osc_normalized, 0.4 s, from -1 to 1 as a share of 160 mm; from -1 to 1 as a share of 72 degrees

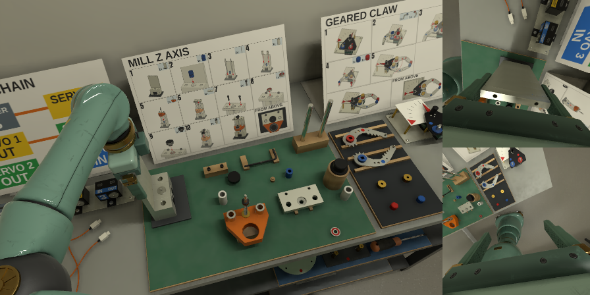R 424 -197 426, 0 0 -100, 0 -100 0, 110. L 482 519 173, 0 -1 -100, 98 21 0, 100. Base. Camera 138 304 737, 58 5 -82, -2 -100 -7

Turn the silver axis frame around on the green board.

[0.000, 0.000, 0.000, 0.000, 0.000, 0.000, -1.00, -0.002, 0.000, -0.040, 0.005, -0.002, 0.001, -1.00, 0.000, 0.000, 0.000]
